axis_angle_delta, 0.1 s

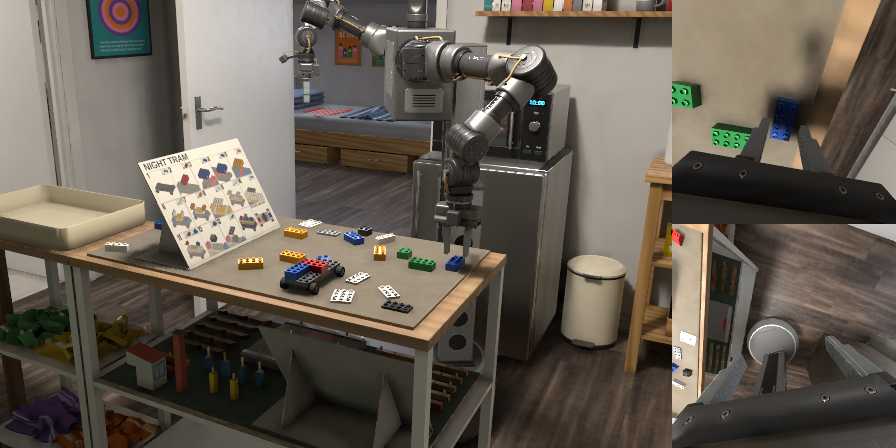R 404 -215 352, 0 0 -100, 0 -100 0, 110. L 10 601 56, 0 0 -100, -86 51 0, 40. Base. Camera 365 2262 637, -3 -96 -29, -100 3 0

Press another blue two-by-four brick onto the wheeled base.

right position: 0.0 0.0 0.0
left position: 0.1 0.0 -0.1
base: 0.0 0.0 0.0
